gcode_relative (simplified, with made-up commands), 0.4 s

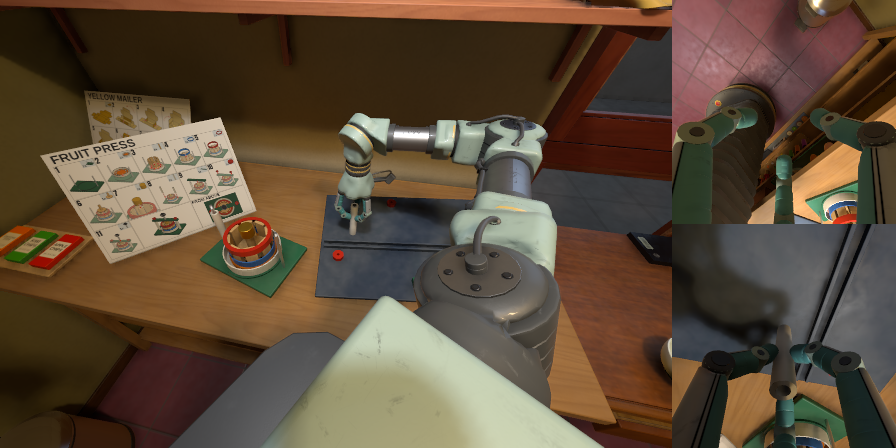R 375 -485 87, 1 0 -100, -36 93 -1, 13, tips 0 -15 145, 12 8 144, -12 8 145. L 472 294 218, 0 0 -100, 98 18 0, 60, tips 0 38 147, 33 -19 147, -33 -19 146. Base. Head -49 46. Camera 77 -61 583, 45 -52 -72, -76 -65 0

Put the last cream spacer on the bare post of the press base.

T1 G91 G1 X3.1 Y7.9 Z46.6 A0.0 B0.0 C0.2 S0.3
T1 M100 (middle) -1.1 -0.9 0.3
T2 G91 G1 X-0.1 Y-0.3 Z0.1 A0.0 B0.0 C0.0 S60.3
